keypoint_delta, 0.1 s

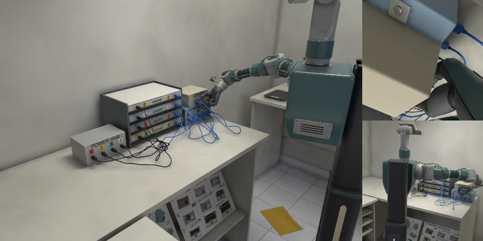R 91 510 1505, -83 0 -55, 2 100 -3, 7, tips 14 35 124, 24 57 125, 5 58 124, -10 43 56, -22 42 51. Base. Camera 639, 0 38 92, 100 1 0

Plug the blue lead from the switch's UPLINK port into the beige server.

R499500501500506501499492501t506531485i496485494m500486493r500500500l501499501 B500500500
